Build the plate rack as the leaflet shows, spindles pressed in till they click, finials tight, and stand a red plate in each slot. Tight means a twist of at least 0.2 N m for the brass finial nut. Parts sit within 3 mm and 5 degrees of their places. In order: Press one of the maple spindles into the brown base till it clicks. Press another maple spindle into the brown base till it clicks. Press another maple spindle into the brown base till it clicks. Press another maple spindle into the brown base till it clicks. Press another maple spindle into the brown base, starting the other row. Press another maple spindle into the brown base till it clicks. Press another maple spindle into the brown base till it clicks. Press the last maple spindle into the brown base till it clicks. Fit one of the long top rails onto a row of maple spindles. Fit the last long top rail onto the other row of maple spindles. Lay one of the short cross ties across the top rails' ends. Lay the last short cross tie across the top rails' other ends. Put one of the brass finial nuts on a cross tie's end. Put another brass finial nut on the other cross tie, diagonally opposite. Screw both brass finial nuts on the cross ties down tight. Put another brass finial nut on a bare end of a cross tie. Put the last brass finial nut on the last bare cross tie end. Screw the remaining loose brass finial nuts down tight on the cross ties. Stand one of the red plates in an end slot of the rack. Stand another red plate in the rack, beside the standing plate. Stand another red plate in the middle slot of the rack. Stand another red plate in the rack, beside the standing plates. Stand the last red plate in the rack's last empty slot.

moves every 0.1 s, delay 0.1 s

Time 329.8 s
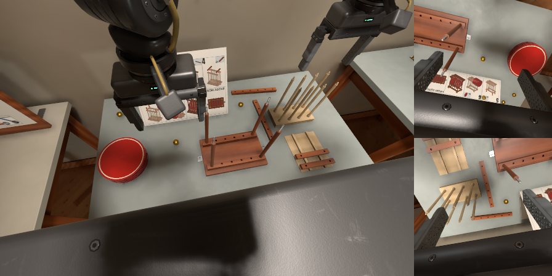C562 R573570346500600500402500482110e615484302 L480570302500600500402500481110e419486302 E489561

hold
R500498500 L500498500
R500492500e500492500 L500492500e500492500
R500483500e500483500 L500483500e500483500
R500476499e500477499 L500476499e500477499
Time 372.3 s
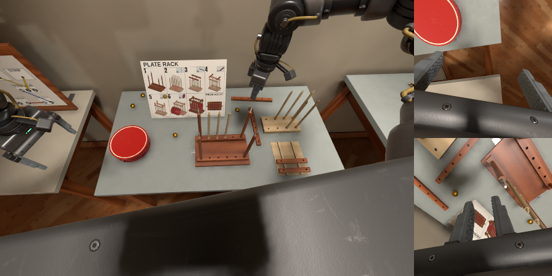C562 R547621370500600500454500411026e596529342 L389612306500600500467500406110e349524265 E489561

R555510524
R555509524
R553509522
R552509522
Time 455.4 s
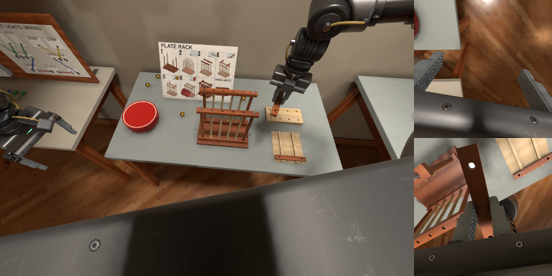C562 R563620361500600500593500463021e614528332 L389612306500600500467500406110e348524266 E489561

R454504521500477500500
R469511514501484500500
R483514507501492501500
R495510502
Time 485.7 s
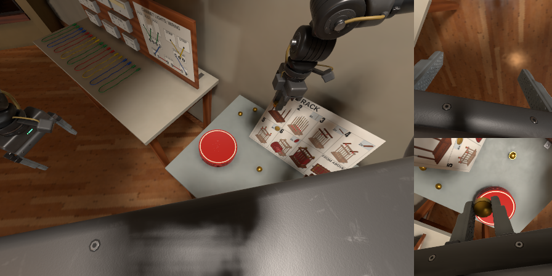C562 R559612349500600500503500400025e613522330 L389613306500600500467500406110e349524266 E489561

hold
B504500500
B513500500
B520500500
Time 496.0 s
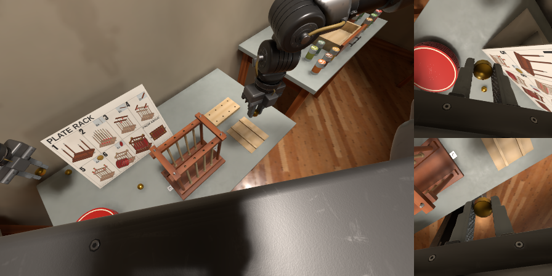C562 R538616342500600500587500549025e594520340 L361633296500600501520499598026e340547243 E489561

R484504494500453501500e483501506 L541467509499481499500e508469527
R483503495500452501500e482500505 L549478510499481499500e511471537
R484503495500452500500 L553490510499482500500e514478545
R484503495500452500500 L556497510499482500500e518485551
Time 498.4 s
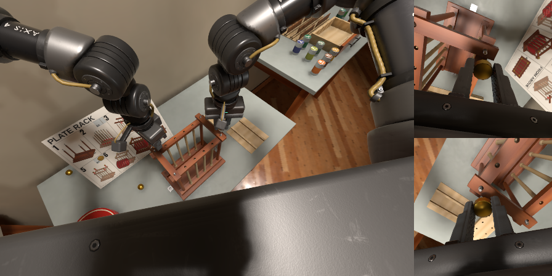C562 R511622332500600500400500494025e561521346 L456622315500600500422500562026e402527318 E489561

R501508492500502500500 L495508494500497500500
R500508491500503499500 L494508493500497500500
R500507493 L495506495
R500505497 L498505497
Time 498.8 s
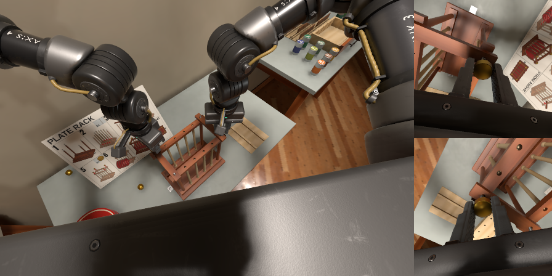C562 R511625329500600500400500497025e560523347 L454625313500600501419500559026e400530318 E489561

R501505499e498501500 L500504499
R501505500 L501505500
R500505500 L500506500
R500506500 L500506500
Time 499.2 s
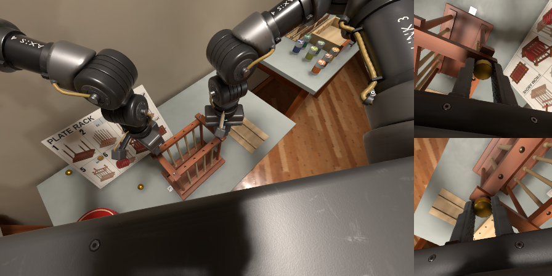C562 R511627329501600500400501497025e558524347 L454627313500600500419499559026e400531318 E489561

R500505500 L500505500
hold
hold
R500504500500523500500 L500504500500522500500
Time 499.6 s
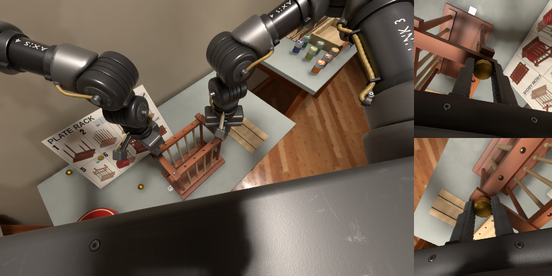C562 R511628329501600500400501497025e558525348 L454628313500600501419499559026e400533318 E489561

R500504500500545500500 L500504500500545500500e500500500
R500504500500556500500 L500504500500556500500e501500500
R500503500500557500500 L500504500499557500500e502500500
R500503500500558500500 L501503500499558501500
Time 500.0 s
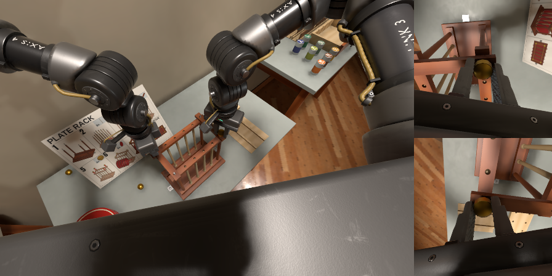C562 R511628329500600500415500553025e559526348 L454628313500600501466499594026e400532318 E489561

R500503500501558500500e499506501 L501503500500558501500
R500503500501558500500 L501503500500558500500
R500503500500558500500 L501503500500558500500
R500503500500558500500e501505501 L501503499500558500500
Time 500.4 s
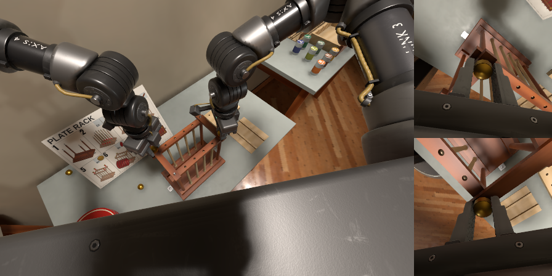C562 R511628329500600500481500598025e560528348 L454628313500600501545499589026e400531318 E489561

R500503500500558500500 L500503499500558500500
R500503500500558500500 L500503499500558500500e501500500
R500503500500557500500 L500503499500557500500
R500503500500558500500e501504501 L500503499500558500500
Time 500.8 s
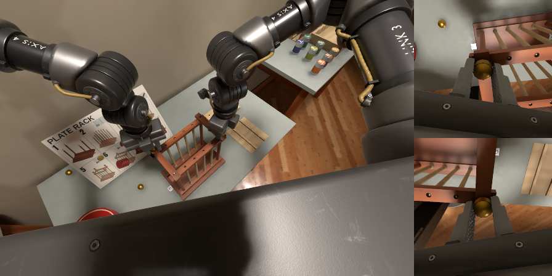C562 R511628329500600500558500582025e560529348 L454628313500600501596499529026e400531318 E489561

R500503500500558500500 L500503499499558501500
R500503500500558500500 L500503499500558501500e503499501
R500503500500558500500 L500503499500558500500
R500503500500558500500 L500503499500558500500
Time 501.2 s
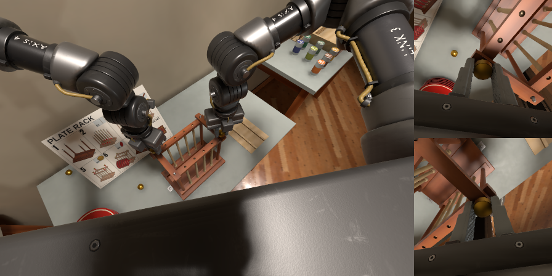C562 R511628329500600500599500514025e561531348 L454628313500600501587500451026e401530318 E489561

R500503500500558499500e499504501 L499503499499558501500
R500503500500558499500 L499503499500558501500
R500503500500558500500 L499503499500558501500e502498501
R500503500500559500500 L499503499500559500500
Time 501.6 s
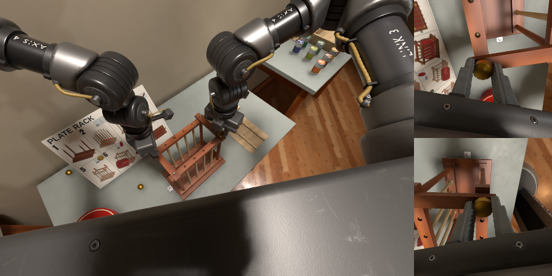C562 R511628329500600500579500438025e561532349 L454628313500600501525501403026e400530318 E489561

R500503500500558500500 L499503500499558501500
R500503500500558500500e499504500 L499503500500558501500
R500503500500558500500 L499502500500558500500
R500503500500558500500 L499502500500558500500e501498500
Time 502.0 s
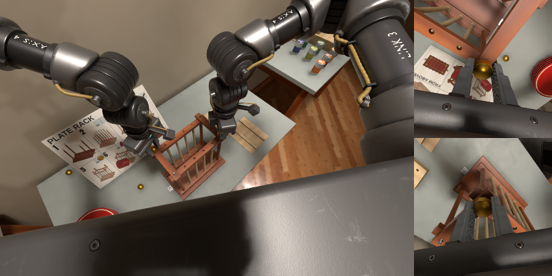C562 R511628329500600500510500400025e562534349 L454628313500600501446501416026e401530318 E489561

R500503500500556500500 L499502500500556501500
R500503500500545500500 L499502500500545501500
R500503500500532500510 L499502500500532500510
R500503500500517500500 L500502500499517500508
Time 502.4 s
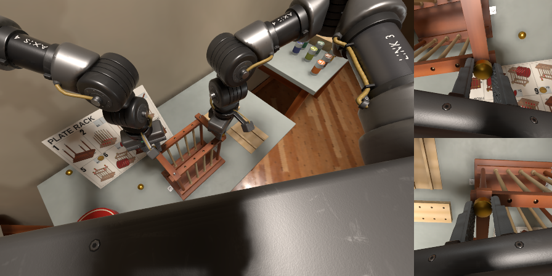C562 R511629329500600500443500418025e562535349 L454629313500600501405501470026e401529318 E489561

hold
L500502501
R500500500500497500500 L500500500500496500500
R500499500500478500500e498495499 L500500499500477500500
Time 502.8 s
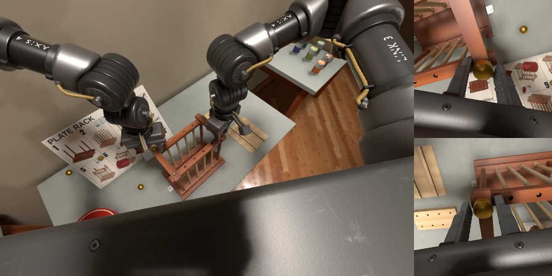C562 R511629329500600500436500423035e563536349 L454629313500600500402500479034e401530318 E489561

R499499500500456500500 L500500499500456500500
R500500500500445500500 L499500500500445500500e500499500
R500500499500442500500 L499500501500442500500
R500500500500442500500 L500500501500443500500
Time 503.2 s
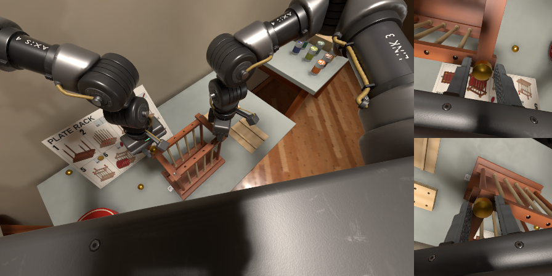C562 R511629329500600500491500400035e562535349 L454629313500600500432500427034e401530318 E489561

R500500500500442500500e498496499 L501500500500442500500
R500500500500442500500 L500500499500442500500
R500500499500443500500 L500500499500443500500e500499500
R500500500500443500500 L500500500500443500500
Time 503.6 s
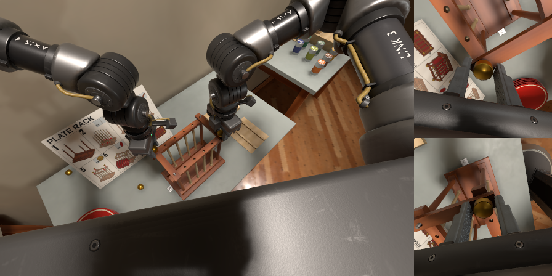C562 R511629329500600500567500425035e561533349 L454629313500600500507500400034e401531318 E489561

R500500500500443500500 L500500500500442500500
R501500500500443500500e498495499 L500500500500442500500
R500500500500442500500 L501500500500443500500
R500500500500442500500 L500500500500443500500e501499500
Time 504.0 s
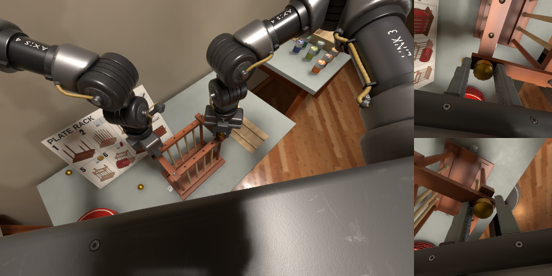C562 R511629329500600500600500497035e561532348 L454629313500600500577500437034e400531318 E489561

R500500499500442500500 L500500499500442500500
R500500499500443500500e497495499 L500500499500443500500
R500500500500443500500 L501500500500443500500
R500500501500442500500 L500500500500442500500
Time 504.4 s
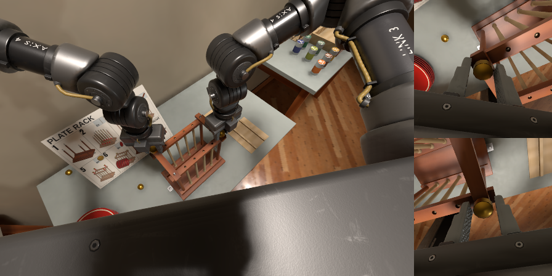C562 R511629329500600500570500571035e560531348 L454629313500600500599500513034e400531318 E489561

R500500500500442500500 L500500500500442500500e500500500
R500500500500442500500 L500500500500442500500
R500500499499443500500e498495499 L500500500500443500500
R500500500499442500500 L500500499500442500500
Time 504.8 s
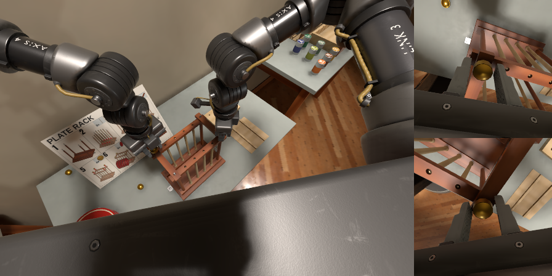C562 R511628329500600500496500600035e560529348 L454629313500600500558500581034e400531318 E489561

R500500500500442500500 L500500500500442500500
R500500500500442500500 L500500500500442500500e500500501
R500500500500443500500 L500500500500442500500
R500500500500442500500e499494499 L500500500500442500500
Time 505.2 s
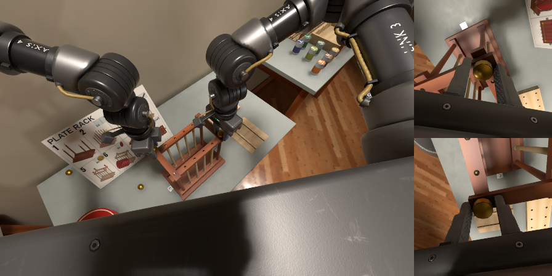C562 R511629329501600500424500565035e559528348 L454629313500600500480499598034e400533318 E489561

R500500499499444500500 L501500500500444499500
R500499500499455500500 L500499500500455499500e499499499
R500499500500469500500 L499500499500469500500
R500500500500484500500 L499500500500484500500
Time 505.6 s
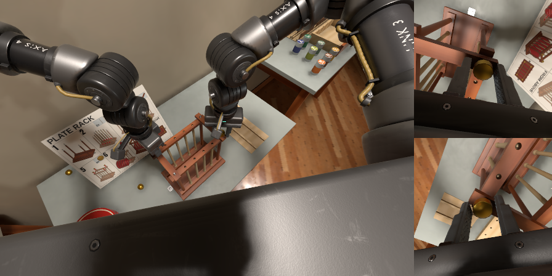C562 R511629329500600500400500501035e558526347 L454629313500600501422500562034e400533318 E489561

R500501499500494500500
R500500500 L501500500500499500500
R500500500500500500466 L500500500500500500466
L500500500
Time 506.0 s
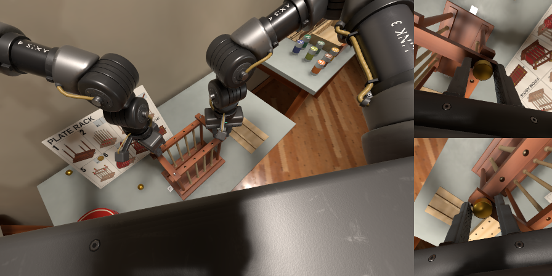C562 R511629329500600500400500491035e558527347 L454629313500600501416500554034e400533318 E489561

hold
hold
hold
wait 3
R500500500500523500500 L500500500500523500500
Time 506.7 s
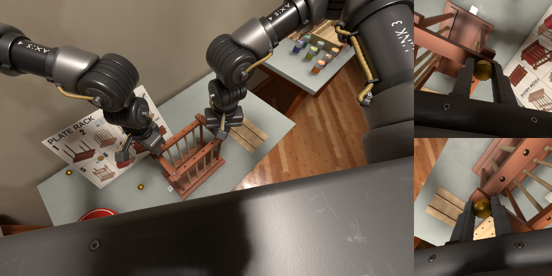C562 R511629329500600500400500492025e558526347 L454629313500600500416500555026e400533318 E489561

R500500500500545500500 L500500500500545500500
R500500500500556500500e501502500 L500500500500556500500e501497499
R500500500500557500500 L500500500500557500500
R500500500501558500500 L500500500500558500500
